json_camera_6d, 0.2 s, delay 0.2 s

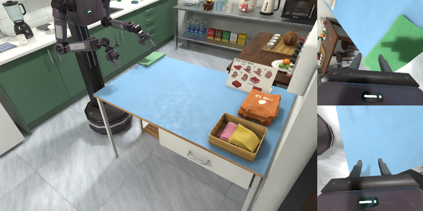R -317 -303 1670, 40 82 40, 75 -4 -66, 49. L -65 -537 1959, 64 74 20, -75 53 40, 51. Base. Camera 1739, -6 -77 -63
{"right": {"position": [-0.317, -0.303, 1.670], "rotation": [0.528, -0.564, 0.635, 0.749, -0.043, -0.661], "gripper": 0.049}, "left": {"position": [-0.065, -0.537, 1.959], "rotation": [-0.193, 0.410, -0.892, -0.747, 0.529, 0.404], "gripper": 0.051}, "base": [0.000, 0.000, 0.000]}

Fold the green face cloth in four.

{"right": {"position": [-0.318, -0.303, 1.669], "rotation": [0.528, -0.564, 0.635, 0.749, -0.043, -0.661], "gripper": 0.049}, "left": {"position": [-0.047, -0.557, 1.988], "rotation": [-0.044, 0.193, -0.980, -0.753, 0.639, 0.160], "gripper": 0.051}, "base": [0.000, 0.000, 0.000]}
